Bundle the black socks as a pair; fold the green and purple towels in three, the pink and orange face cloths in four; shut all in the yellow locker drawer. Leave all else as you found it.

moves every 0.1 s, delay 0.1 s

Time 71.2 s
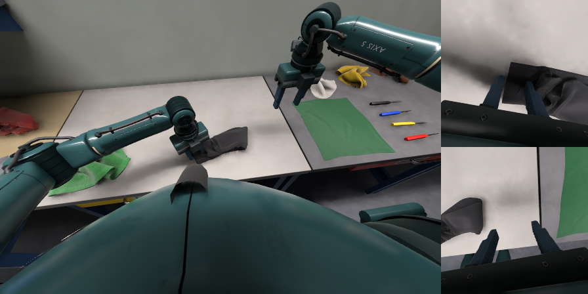C555 R553588353500600500598500522060e610538303 L479625329505600504584493553037e410574290 E492555

hold
hold
hold
L499503500499500500482
hold
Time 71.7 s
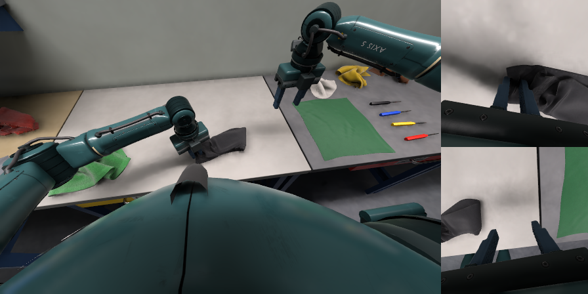C555 R553588353500600500598500522060e610538303 L479625329506600505584492553018e410574290 E492555

hold
L498504499
hold
hold
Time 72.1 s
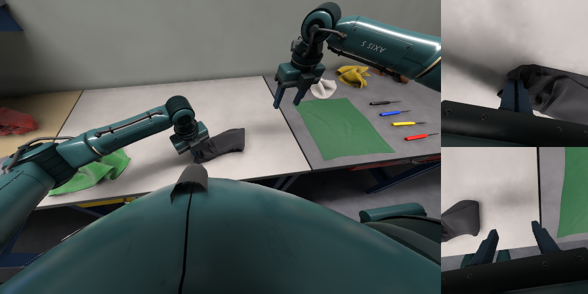C555 R553588353500600500598500522060e610538303 L479625329507600504584492553003e410574290 E492555

L499503499
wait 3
R506499500500503500500 L502495501499500502500
R512498500500505500500 L506487502499501503500
R516498499500505500500 L510481504499502502500
R515498498500505500500 L511481504498502502500
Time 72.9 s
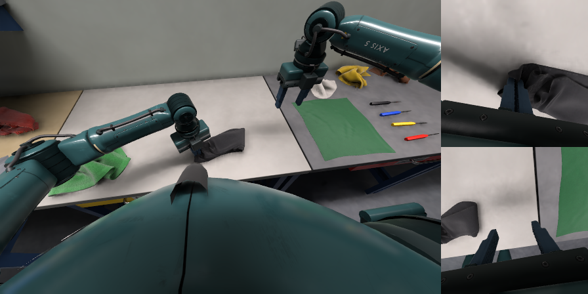C555 R555587353500600500598500519060e611538302 L480623329504600504585494553003e412573291 E492555

R515498498500505500500 L512481504498502502500
R515498498500504500500 L512482504499502502500
R516498498500504500500 L513481505500502502500
R516497498500504500500 L514482505499502501500
